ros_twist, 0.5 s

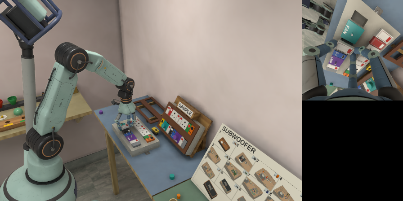R 377 167 878, 1 0 -100, 99 12 1, 30, tips 0 -50 147, 8 6 146, -8 6 147. Base. Camera 60 -991 1735, 31 80 -51, 93 -38 -2

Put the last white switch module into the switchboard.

twist: {linear: {x: 0.001, y: 0.000, z: -0.015}, angular: {x: 0.00, y: 0.00, z: 0.00}}
gripper: {position: 0.016}
thumb: {thumb_x: 0.000, thumb_y: 0.000, thumb_z: 0.000}
index: {index_x: 0.000, index_y: 0.000, index_z: 0.000}
middle: {middle_x: 0.000, middle_y: 0.000, middle_z: 0.000}
cmd_vel: {linear: {x: 0.000, y: 0.000}, angular: {z: 0.000}}
